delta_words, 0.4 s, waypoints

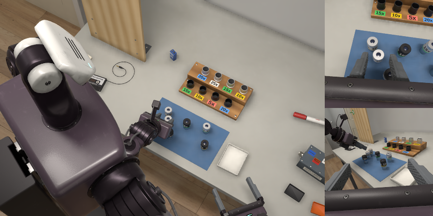R 194 1280 410, -35 7 93, 93 11 34, 110. L -20 1339 686, 33 71 62, 88 0 -48, 40. Base. Camera 2189, -2 88 48, 100 2 0

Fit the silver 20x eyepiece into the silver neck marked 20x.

R right 0 tipaway 0 L right 11 down 44 away 20 tipnear 1 B500500500
